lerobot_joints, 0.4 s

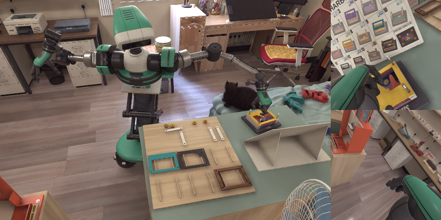R joints 135 101 -74 128 -100 116 -126, 327 -449 309, 0 0 -100, 76 -65 0, 96, tips 15 -12 123, 21 106 124, 4 106 125, -13 107 122, -28 104 102. L joints 82 118 -90 67 131 -51 -36, 241 777 67, 3 -11 -99, -90 -44 2, 31, tips 16 -15 108, 16 -78 108, 7 -44 74, -10 -40 66, -21 -39 60. Torso joints 191. Base. Camera 1248 294 925, -75 -7 -66, -9 100 0
{"right_j1.pos": 134.7, "right_j2.pos": 101.5, "right_j3.pos": -73.6, "right_j4.pos": 127.6, "right_j5.pos": -100.4, "right_j6.pos": 115.8, "right_j7.pos": -126.1, "right_grip.pos": 100, "right_thumb_x.pos": 15.0, "right_thumb_y.pos": -12.1, "right_thumb_z.pos": 123.1, "right_index_x.pos": 21.1, "right_index_y.pos": 105.7, "right_index_z.pos": 124.2, "right_middle_x.pos": 4.0, "right_middle_y.pos": 106.3, "right_middle_z.pos": 125.3, "right_ring_x.pos": -12.5, "right_ring_y.pos": 106.7, "right_ring_z.pos": 121.6, "right_little_x.pos": -28.1, "right_little_y.pos": 104.4, "right_little_z.pos": 102.2, "left_j1.pos": 82.3, "left_j2.pos": 118.0, "left_j3.pos": -89.8, "left_j4.pos": 67.1, "left_j5.pos": 130.9, "left_j6.pos": -50.6, "left_j7.pos": -35.8, "left_grip.pos": 32, "left_thumb_x.pos": 15.9, "left_thumb_y.pos": -15.0, "left_thumb_z.pos": 107.5, "left_index_x.pos": 15.9, "left_index_y.pos": -78.5, "left_index_z.pos": 108.4, "left_middle_x.pos": 6.5, "left_middle_y.pos": -43.7, "left_middle_z.pos": 73.8, "left_ring_x.pos": -9.9, "left_ring_y.pos": -40.2, "left_ring_z.pos": 65.8, "left_little_x.pos": -21.3, "left_little_y.pos": -39.0, "left_little_z.pos": 59.5, "t1.pos": 191.2, "forward.pos": 0.0, "left.pos": 0.0, "turn_left.pos": 0.0}

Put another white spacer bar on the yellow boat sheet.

{"right_j1.pos": 134.8, "right_j2.pos": 101.4, "right_j3.pos": -73.5, "right_j4.pos": 127.4, "right_j5.pos": -100.4, "right_j6.pos": 115.9, "right_j7.pos": -126.1, "right_grip.pos": 100, "right_thumb_x.pos": 14.9, "right_thumb_y.pos": -12.0, "right_thumb_z.pos": 123.1, "right_index_x.pos": 21.1, "right_index_y.pos": 105.6, "right_index_z.pos": 124.3, "right_middle_x.pos": 3.9, "right_middle_y.pos": 106.3, "right_middle_z.pos": 125.3, "right_ring_x.pos": -12.6, "right_ring_y.pos": 106.7, "right_ring_z.pos": 121.6, "right_little_x.pos": -28.1, "right_little_y.pos": 104.3, "right_little_z.pos": 102.2, "left_j1.pos": 74.7, "left_j2.pos": 127.3, "left_j3.pos": -78.7, "left_j4.pos": 85.0, "left_j5.pos": 126.1, "left_j6.pos": -49.4, "left_j7.pos": -24.2, "left_grip.pos": 33, "left_thumb_x.pos": 15.9, "left_thumb_y.pos": -14.9, "left_thumb_z.pos": 107.6, "left_index_x.pos": 15.9, "left_index_y.pos": -78.6, "left_index_z.pos": 108.4, "left_middle_x.pos": 6.6, "left_middle_y.pos": -43.7, "left_middle_z.pos": 73.9, "left_ring_x.pos": -10.0, "left_ring_y.pos": -40.0, "left_ring_z.pos": 66.1, "left_little_x.pos": -21.2, "left_little_y.pos": -38.9, "left_little_z.pos": 60.0, "t1.pos": 190.4, "forward.pos": 0.0, "left.pos": -0.1, "turn_left.pos": 0.0}
